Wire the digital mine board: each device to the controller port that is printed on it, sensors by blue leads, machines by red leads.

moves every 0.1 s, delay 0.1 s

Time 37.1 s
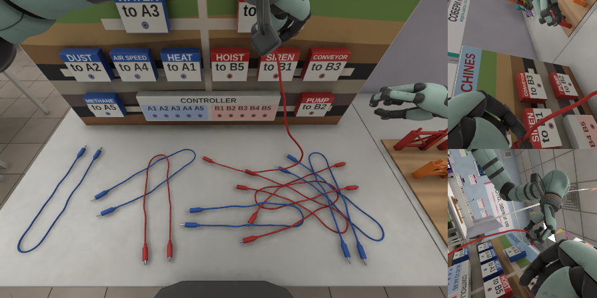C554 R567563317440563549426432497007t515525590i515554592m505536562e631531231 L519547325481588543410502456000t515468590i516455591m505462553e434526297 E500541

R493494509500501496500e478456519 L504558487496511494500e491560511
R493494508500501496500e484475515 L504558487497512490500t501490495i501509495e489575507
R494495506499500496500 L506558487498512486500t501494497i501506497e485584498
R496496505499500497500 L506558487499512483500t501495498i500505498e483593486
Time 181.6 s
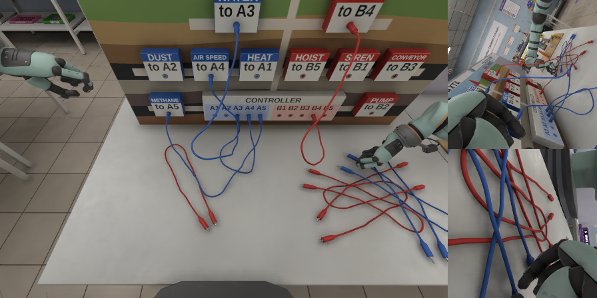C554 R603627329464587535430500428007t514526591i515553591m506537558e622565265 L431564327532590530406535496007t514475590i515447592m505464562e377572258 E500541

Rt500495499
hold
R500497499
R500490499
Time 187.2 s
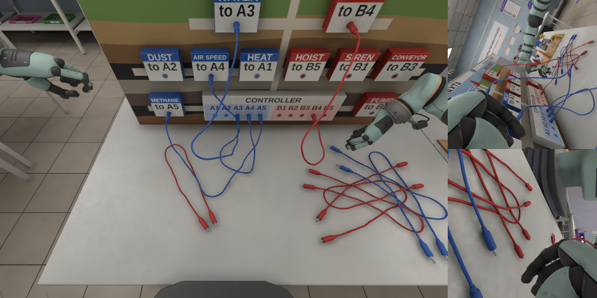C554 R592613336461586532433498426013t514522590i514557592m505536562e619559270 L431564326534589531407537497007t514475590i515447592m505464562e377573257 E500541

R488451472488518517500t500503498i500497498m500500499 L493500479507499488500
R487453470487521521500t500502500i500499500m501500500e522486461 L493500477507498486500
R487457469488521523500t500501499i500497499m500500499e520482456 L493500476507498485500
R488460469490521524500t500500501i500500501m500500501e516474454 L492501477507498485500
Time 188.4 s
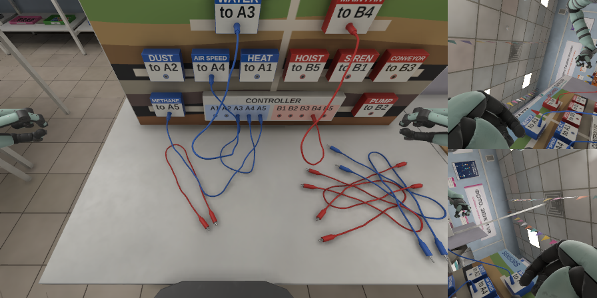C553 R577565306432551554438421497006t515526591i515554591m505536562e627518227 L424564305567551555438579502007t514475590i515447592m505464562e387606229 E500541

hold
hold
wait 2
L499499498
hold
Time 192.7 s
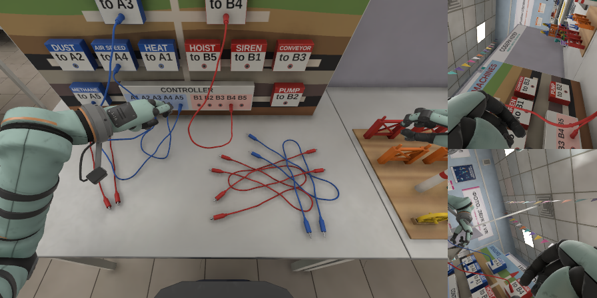C554 R577565305432550553439421496007t515526590i515554591m505536562e627518227 L472579326517575564417546468007t514475590i515447592m505464562e406606263 E500541

L552514522494488511500e555494541
L551516522493488511500
L552518521493488511500
L551519521493488510500
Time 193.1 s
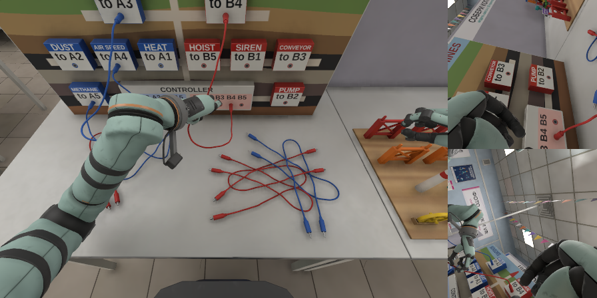C554 R577565305432550553439421496007t515526590i515554591m505536562e627517227 L492585335496582558418530451007t514475590i515447592m505464562e424604276 E500541

L550521520493488509500e548476523
L548526519492489508500e535463527
L545530519492490507500e532456527
L536534518494491506500e533465516
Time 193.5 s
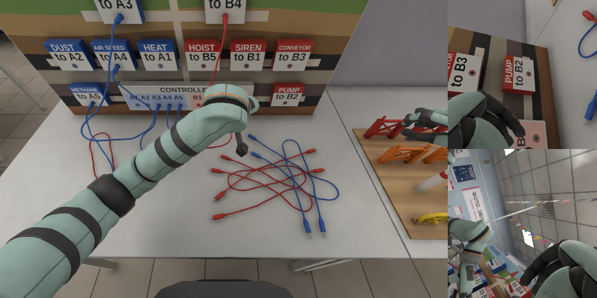C554 R577565305432550553439421496007t515526590i515554591m505536562e626517227 L513596344474586545425511435007t514475590i515447592m505464562e445593287 E500541

L528536514495492504500e535481504
L518532508497496502500
L508525503499499501500
L501514500
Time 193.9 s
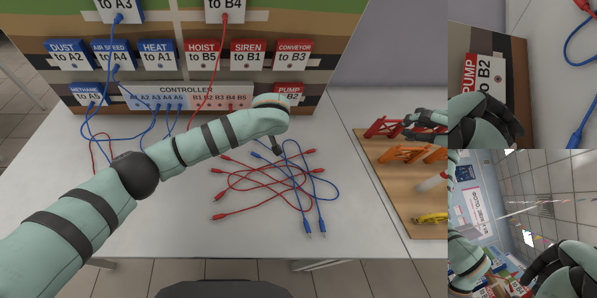C554 R577565305432550553439421496007t515526590i515554591m505536562e626517227 L526612350463586534433500426007t514475590i515447592m505464562e458583290 E500541

L499504499500500499500
hold
hold
L499512499
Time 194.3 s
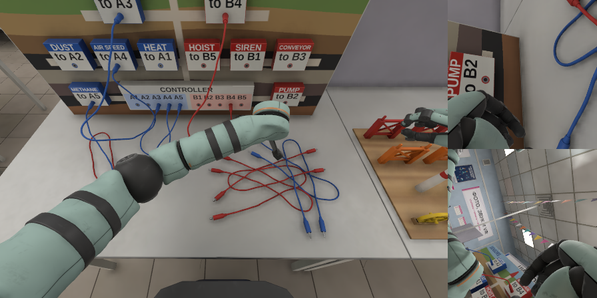C554 R577565305432550553439421496007t515526590i515554591m505536562e626517227 L527616351463587534433500426007t514475590i515447592m505464562e459584290 E500541

L499525500
L498525500
L498520500
L499515499
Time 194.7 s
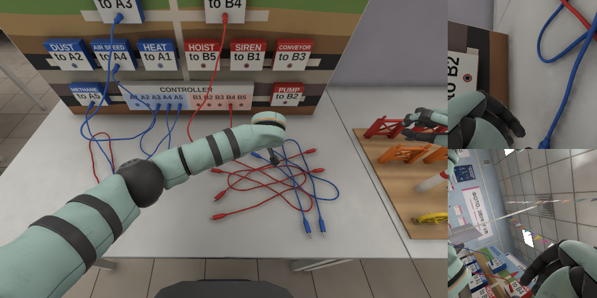C554 R577565305432550553439421496007t515526590i515554591m505536562e626517227 L527624351463587534433500426007t514475590i515447592m505464562e459587288 E500541

L499511499
L499505499
L499501498
Lt500499501
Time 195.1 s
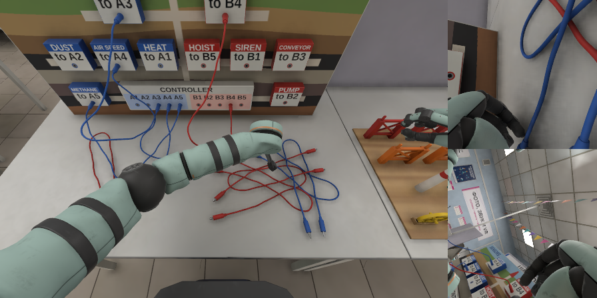C554 R577565305432550553439421496007t515526590i515554591m505536562e626517227 L527630351463586534433501426007t514475590i515447591m505464562e460589287 E500541

L499500499499500500500t500498501i500502501
Lt500496501i500504501
Lt501496500i501505500
Li501505500
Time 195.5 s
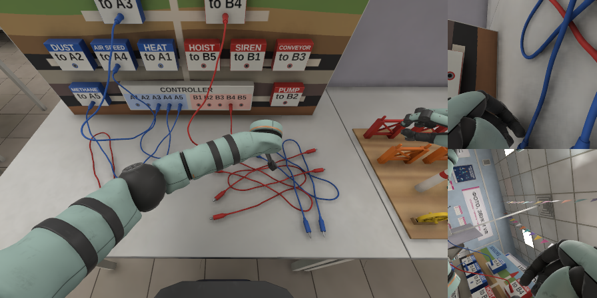C554 R577565305432550553439421496007t515526590i515554591m505536562e626517227 L527630351463587534433500426005t514473591i515447592m505464562e460588287 E500541

Lt501498500i501505500
L499501498t500498500i500504501
Lt500497500i500504501
Lt500501500i500504500
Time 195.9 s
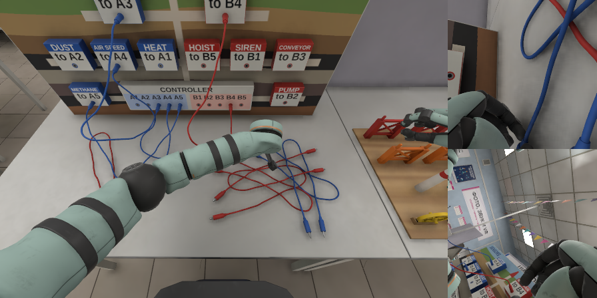C554 R577565305432550553439421496007t515526590i515554591m505536562e626517227 L527630351463587534433500426000t514470591i516452591m505464562e460588287 E500541

Lt501499499i501502499
Lt501494496i501506496m500500498
Lt502489494i502509495m500500497
Li502510495
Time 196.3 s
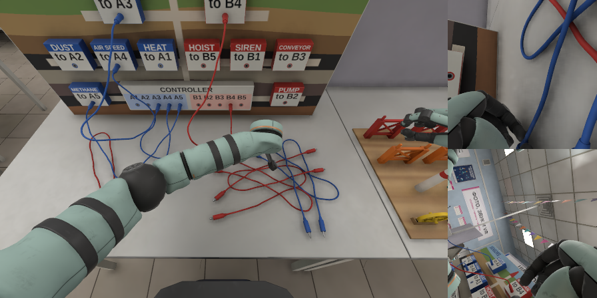C554 R577565305432550553439421496007t515526590i515554591m505536562e626517227 L527630351463587533433500426000t514469589i516454590m505464561e460589287 E500541

L499499498m500500497
L499492498
L498481499t502491495m500500497
L498469499t501493497i501507497e499488507
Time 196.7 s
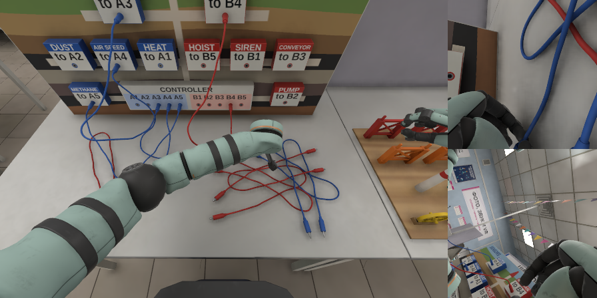C554 R577565305432550553439421496007t515526590i515554591m505536562e626517227 L527628351463587533433500426000t514468589i516455591m505463558e459588287 E500541

L499461499t501496499i501504499m500500497
L499463499i501504498
L499470499i501505498m500500498
L499482499t501495498m500499498
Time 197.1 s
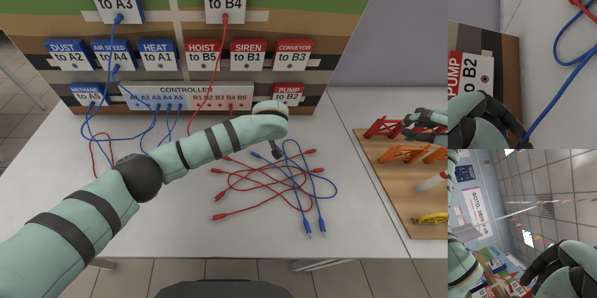C554 R577565305432550553439421496007t515526590i515554591m505536562e626517227 L527615351463587533433500426000t514469590i516455591m505463555e459584290 E500541

Lt501494497i501506497
Lt501492496i501507496
Lt501495497i501505497
Lt501495498
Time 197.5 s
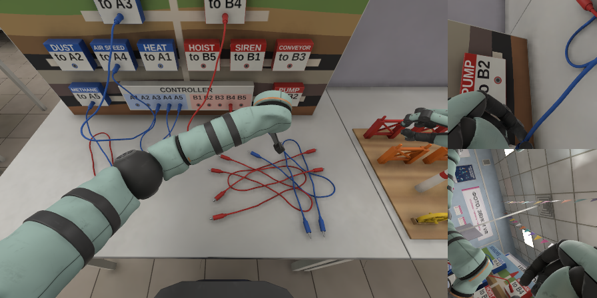C554 R577565305432550553439421496007t515526590i515554591m505536562e626517227 L527610351463587533433500426000t514469590i516455592m505462553e459582291 E500541

hold
hold
hold
L498498499
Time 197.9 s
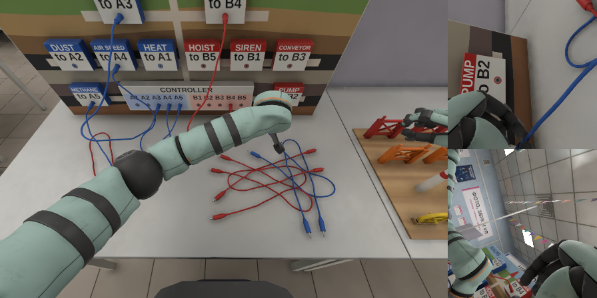C554 R577565305432550553439421496007t515526590i515554591m505536562e626517227 L527610351463587533433500426000t514469590i516455592m505462553e459582291 E500541

hold
hold
hold
L500482497501501499500
L501464494503502498500
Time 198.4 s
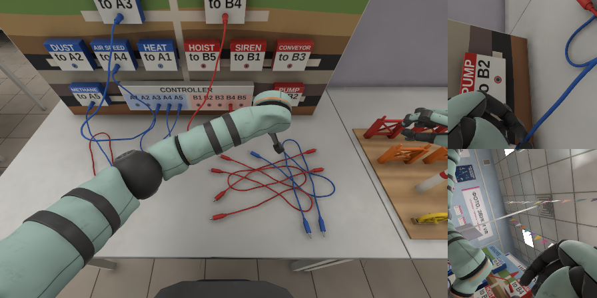C554 R577565305432550553439421496007t515526590i515554591m505536562e626517227 L526610351463587533433500426000t514469590i516455592m505462553e459582291 E500541

L502453492503502497500
L502447492503502497500t501494497e500480508
L502445492504503497500t501493496i501507496e495468513
L502445492504503497500t501492496e492460515
